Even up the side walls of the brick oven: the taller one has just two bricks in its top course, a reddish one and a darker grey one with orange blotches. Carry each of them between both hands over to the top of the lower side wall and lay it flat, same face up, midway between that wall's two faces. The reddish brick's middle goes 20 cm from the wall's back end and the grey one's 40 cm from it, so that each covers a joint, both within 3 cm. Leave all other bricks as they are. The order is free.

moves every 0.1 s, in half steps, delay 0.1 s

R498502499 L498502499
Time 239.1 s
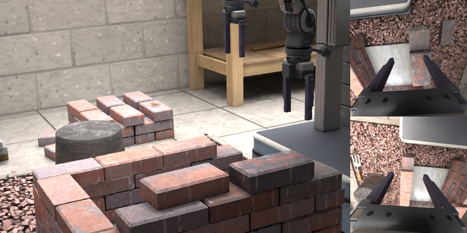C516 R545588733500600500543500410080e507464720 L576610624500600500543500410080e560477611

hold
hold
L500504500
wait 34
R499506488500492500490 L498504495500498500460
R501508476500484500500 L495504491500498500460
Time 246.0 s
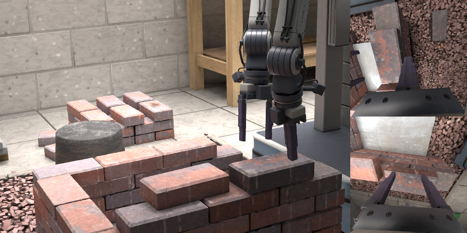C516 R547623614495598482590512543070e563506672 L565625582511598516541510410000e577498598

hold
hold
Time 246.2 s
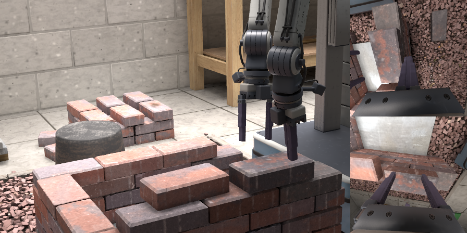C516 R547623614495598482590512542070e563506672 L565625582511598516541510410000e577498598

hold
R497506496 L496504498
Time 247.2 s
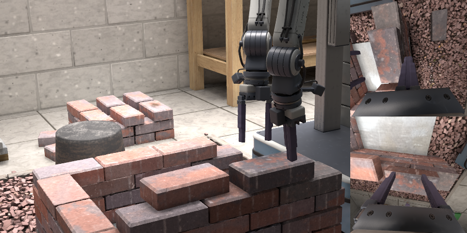C516 R547624614495598482590512542070e563507672 L565625581511598516541510410000e577498598

hold
Re499490493 Le497490496
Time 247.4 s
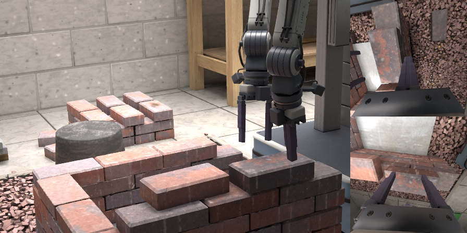C516 R547624614495598482590512542070e563507672 L565625582511598516541510410000e577498598

hold
Re499488488 Le496492494
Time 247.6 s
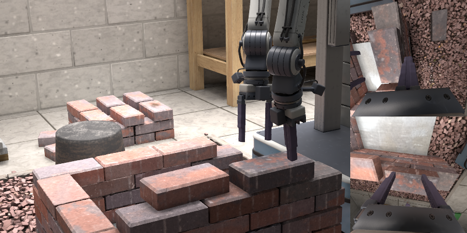C516 R547624614495598482590512542070e563507672 L565625582511598516541510410000e577498598

hold
Re499486488 Le496492494
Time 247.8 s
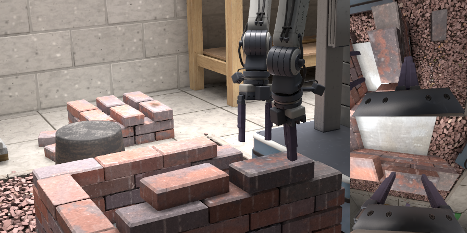C516 R547624614495598482590513542070e563506671 L565625581511598516541510410000e577498598

Re499486488 Le496490494
Re499486488 Le496492494
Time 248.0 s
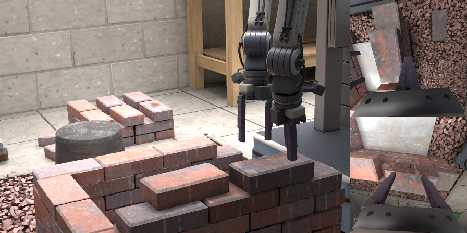C516 R547624614495598482590513542070e562505670 L565625581511598516541510410000e577497597

Re499486488 L498502499500500500500e498492495
Re500488491 Le497492496
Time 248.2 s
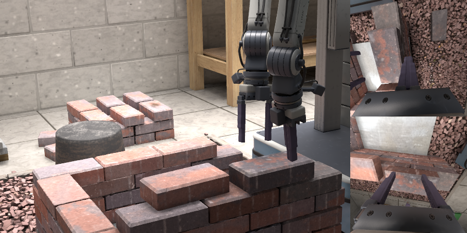C516 R547624614495598482590513542070e562505669 L565625582511598516541510410000e576497597

Re500490491 Le497492496
Re500488491 Le499494497
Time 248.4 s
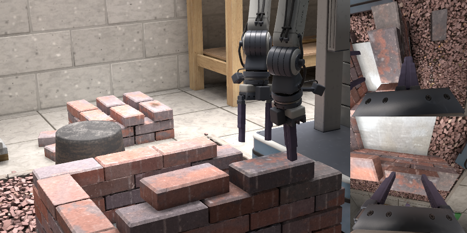C516 R547624614495598482590513542070e562504669 L565625581511598516541510410000e576497597

Re500490491 Le499494497
R500502500e499490493 Le499492497
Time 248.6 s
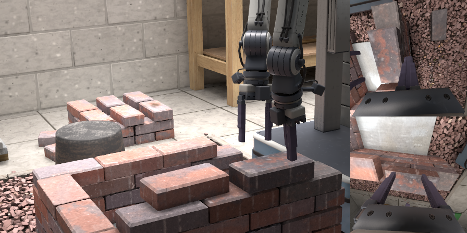C516 R547624614495598482590513542070e562504668 L565625581511598516541510410000e576497596

Re501490494 Le501494498
Re500492496 Le500494500
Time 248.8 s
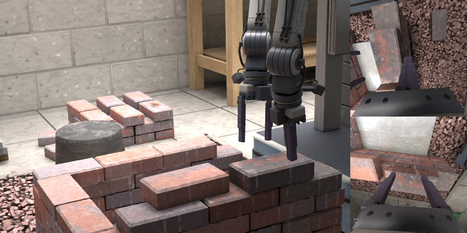C516 R547624614495598482590513542070e562503667 L565625581511598515541510410000e576497596

Re502494496 Le502496501
Re501494498 Le501496503
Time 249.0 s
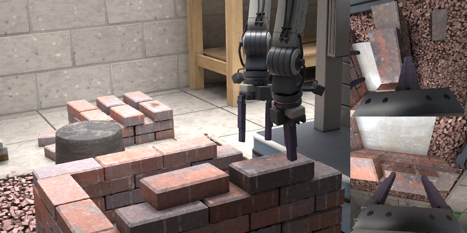C516 R547624614495598482590513542070e561503667 L565625581511598515541510410000e576497596

Re503496499 Le504498502
Re502496501 L500502500e503498504
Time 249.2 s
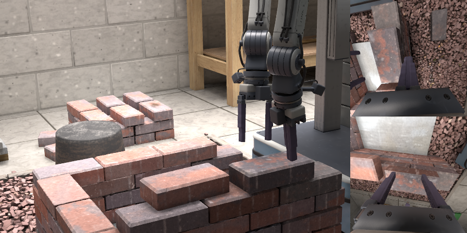C516 R547624614495598481590513542070e561502667 L565625581511598515541510410000e576497596

Re504498502 Le505498504
Re503500504 Le506498505
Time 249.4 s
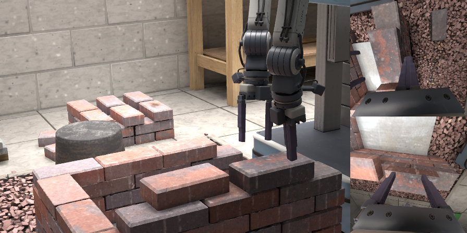C516 R547623614495598481590513542070e561502667 L565625581511598516541510410000e576497596

Re505500504 Le505500507
Re504500506 Le507500508
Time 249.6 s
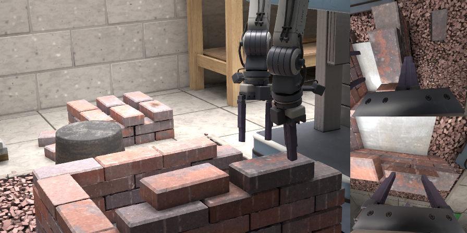C516 R547624614495598482590513542070e562503667 L565625581511598516541510410000e576497597

Re504502506 Le507502508
Re505502507 Le506502510
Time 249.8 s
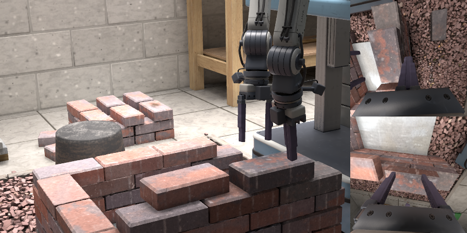C516 R547624614495598481590513542070e562503668 L565625581511598515541510410000e577497598

Re505502509 Le508502511
Re505504509 Le508504511
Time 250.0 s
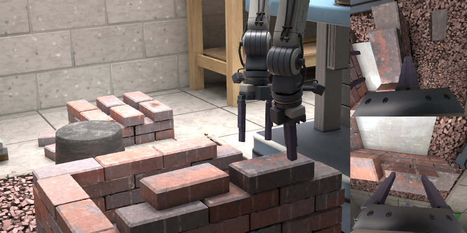C516 R547624614495598481590513542070e562503668 L565625581511598516541510410000e577498598

Re505506509 Le510504512
Re505506512 Le510504512
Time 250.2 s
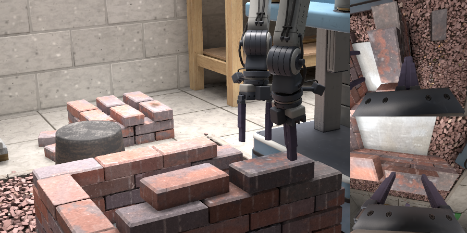C516 R547624614495598482590513542070e562504669 L565625581511598516541510410000e578498599

Re505506512 Le511506514
Re505508513 Le511506514
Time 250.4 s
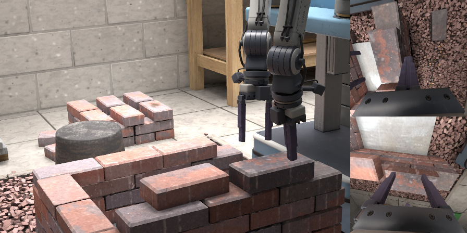C516 R547624614495598482590513542070e562505670 L565625581511598516541510410000e578499600

Re506508514 Le513506515
Re506510514 Le513508515
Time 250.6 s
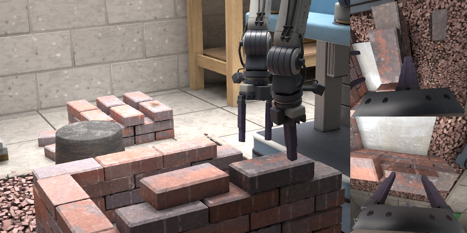C516 R547624614495598481590513542070e563506671 L565625581511598516541510410000e579500601

Re506510514 Le512510517
Re506512514 Le514510518
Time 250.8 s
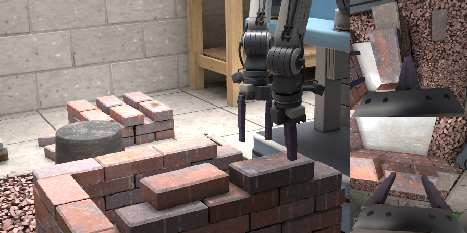C516 R547624614495598482590512542070e563507672 L565625581511598516541510410000e580501602

Re505512516 Le514510518
Re507514517 Le514512518
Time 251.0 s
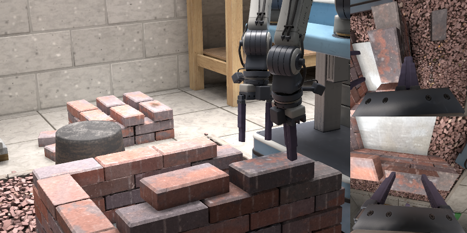C516 R547624614495598482590513542070e563508673 L565625581511598515541510410000e581502604

Re507514517 Le515512519
Re507516517 Le515514519
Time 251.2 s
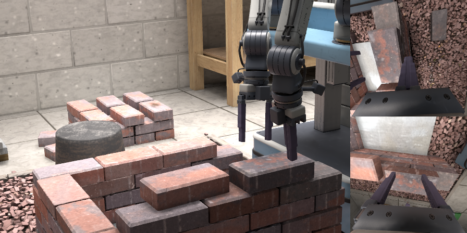C516 R547624614495598481590513542070e564509675 L565625581511598516541510410000e582503605

Re507516517 Le514514520
Re507518517 Le514516520
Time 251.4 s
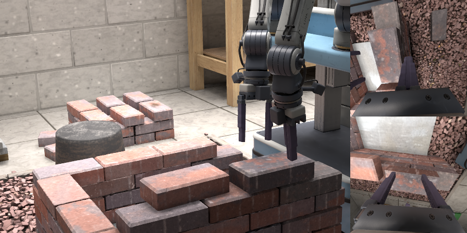C516 R547624614495598482590513542070e564511676 L565625581511598516541510410000e583504607

Re506518519 Le514516520
Re506520519 Le514518520
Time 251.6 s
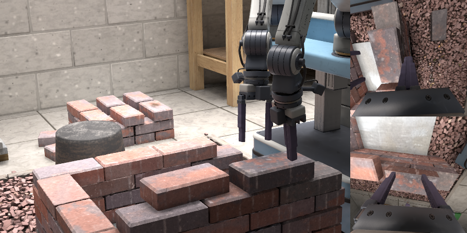C516 R547624614495598482590513542070e564512677 L565625581511598516541510410000e585506608

Re506520519 Le516520521
Re508522520 Le516520521
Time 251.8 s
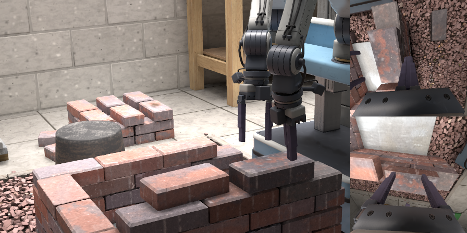C516 R547624614495598482590513542070e565514679 L565625581511598516541510410000e586507610

Re506522519 Le514520520
Re505520516 L500504500e514518518
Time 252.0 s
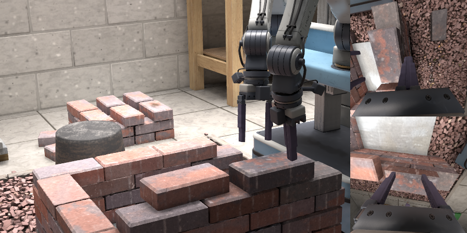C516 R547624614495598482590513542070e565516681 L565625581511598516541510410000e587509612

Re506518514 Le513516515
Re505516512 Le511514514
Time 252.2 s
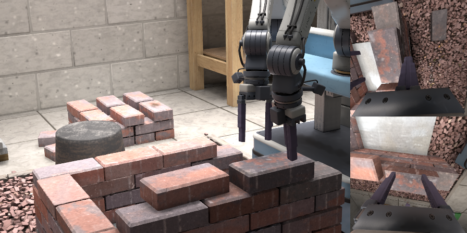C516 R547623614495598482590513542070e566518682 L565625582511598516541510410000e588511613

Re505516512 Le509514513
Re504514511 L498506499e510514512
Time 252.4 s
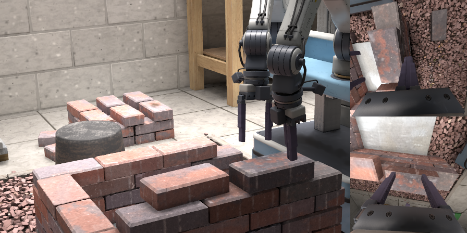C516 R547624614495598482590513542070e566520683 L565625582511598516541510410000e589513615

R500506500e505512509 Le508512511
Re505512509 Le506510510
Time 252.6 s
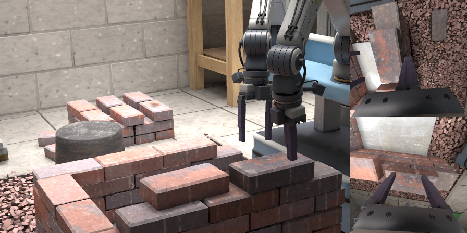C516 R547624614495598482590512542070e566521684 L565625581511598516541510410000e590514615

hold
Re504508506 Le507506508
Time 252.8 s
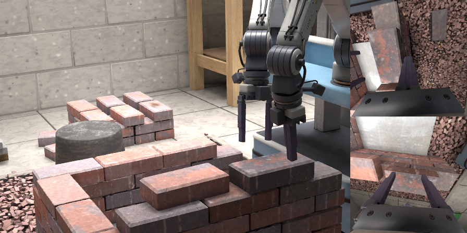C516 R547624614495598482590512542070e567522685 L565625581511598516541510410000e590515616

R498504499
Re502506505 Le505506507
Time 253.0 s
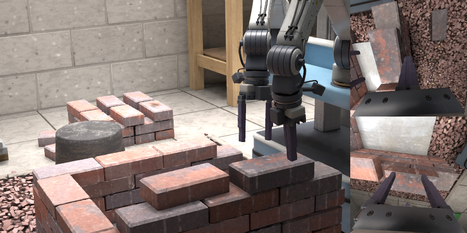C516 R547624614495598482590513542070e567523685 L565625581511598516541510410000e590516617

hold
hold
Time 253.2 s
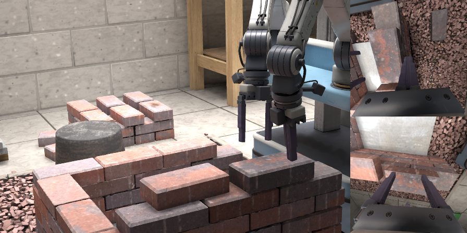C516 R547624614495598482590513542070e567524685 L565625581511598516541510410000e591517617

hold
hold
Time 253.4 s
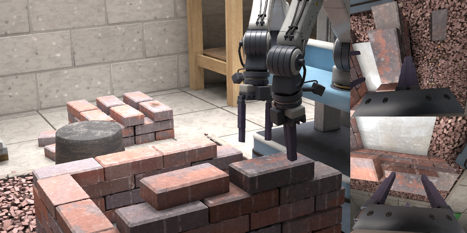C516 R547624614495598482590512542070e567524686 L565625581511598516541510410000e591517617

hold
hold
